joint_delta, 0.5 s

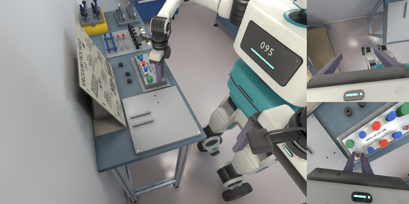R joints 85 72 -90 124 -94 87 -87, 363 -304 35, 0 0 -100, -64 -77 0, 23. L joints 143 61 -114 119 -58 99 -125, 340 275 249, 0 0 -100, 0 -100 0, 128. Torso joints 360. Base. Camera 568 323 653, -16 -60 -78, -95 30 -4

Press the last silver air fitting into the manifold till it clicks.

R530501502502525520500500 L498501498503497497501500 T503 B500500500
